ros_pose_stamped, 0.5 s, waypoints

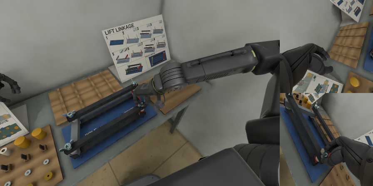R 399 -135 121, -2 -1 -100, 74 67 -2, 13, tips 11 26 104, 20 50 105, 5 52 105, -9 36 47, -18 35 42. L 515 290 222, 0 -1 -100, -95 33 0, 27, tips 12 -19 104, 20 -59 106, 5 -60 106, -8 -34 55, -18 -33 50. Base. Head -20 50. Camera 125 -26 541, 60 -22 -76, -34 -94 0
right_pose: {position: {x: 0.3994, y: -0.1355, z: 0.1207}, orientation: {x: -0.406, y: -0.914, z: 0.007, w: 0.005}}
right_gripper: {position: 0.0125}
right_thumb: {thumb_x: 0.0107, thumb_y: 0.0261, thumb_z: 0.1041}
right_index: {index_x: 0.0197, index_y: 0.0503, index_z: 0.1050}
right_middle: {middle_x: 0.0046, middle_y: 0.0521, middle_z: 0.1049}
right_ring: {ring_x: -0.0086, ring_y: 0.0363, ring_z: 0.0465}
right_little: {little_x: -0.0185, little_y: 0.0352, little_z: 0.0423}
left_pose: {position: {x: 0.5152, y: 0.2899, z: 0.2223}, orientation: {x: 0.581, y: -0.814, z: 0.002, w: 0.003}}
left_gripper: {position: 0.0274}
left_thumb: {thumb_x: 0.0124, thumb_y: -0.0194, thumb_z: 0.1041}
left_index: {index_x: 0.0202, index_y: -0.0592, index_z: 0.1056}
left_middle: {middle_x: 0.0054, middle_y: -0.0596, middle_z: 0.1057}
left_ring: {ring_x: -0.0080, ring_y: -0.0337, ring_z: 0.0555}
left_little: {little_x: -0.0183, little_y: -0.0331, little_z: 0.0498}
base: {forward: 0.0000, left: 0.0000, turn_left: 0.000}
head: {pan: -0.352, tilt: 0.869}

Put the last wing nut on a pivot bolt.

right_pose: {position: {x: 0.4016, y: -0.1351, z: 0.1204}, orientation: {x: -0.461, y: -0.887, z: 0.000, w: -0.001}}
right_gripper: {position: 0.0000}
right_thumb: {thumb_x: 0.0141, thumb_y: 0.0402, thumb_z: 0.0994}
right_index: {index_x: 0.0189, index_y: 0.0443, index_z: 0.1026}
right_middle: {middle_x: 0.0046, middle_y: 0.0449, middle_z: 0.1021}
right_ring: {ring_x: -0.0089, ring_y: 0.0356, ring_z: 0.0471}
right_little: {little_x: -0.0182, little_y: 0.0352, little_z: 0.0423}
left_pose: {position: {x: 0.5152, y: 0.2898, z: 0.2225}, orientation: {x: 0.581, y: -0.814, z: 0.002, w: 0.003}}
left_thumb: {thumb_x: 0.0125, thumb_y: -0.0191, thumb_z: 0.1042}
left_index: {index_x: 0.0202, index_y: -0.0588, index_z: 0.1056}
left_middle: {middle_x: 0.0053, middle_y: -0.0591, middle_z: 0.1056}
left_ring: {ring_x: -0.0080, ring_y: -0.0340, ring_z: 0.0546}
left_little: {little_x: -0.0178, little_y: -0.0329, little_z: 0.0493}
base: {forward: 0.0000, left: -0.0001, turn_left: 0.000}
